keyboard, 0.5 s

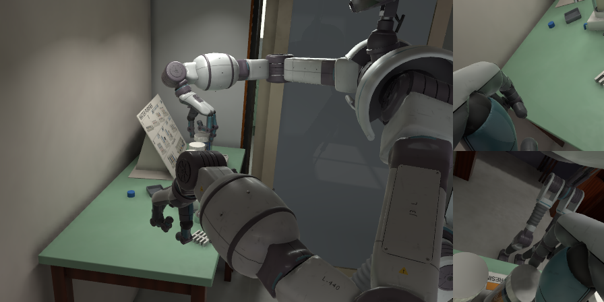R -69 455 1403, 1 100 1, 90 -1 -44, 39, tips 21 17 153, 21 98 155, 9 54 93. L -105 529 809, 0 100 0, 74 0 -67, 18, tips 24 -31 133, 25 -86 136, 9 -54 93. Base. Camera 663, 2 34 94, 100 -6 0

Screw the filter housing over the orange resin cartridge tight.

R> f1 e6 x20 thumb 0 6 0 index 1 -5 0
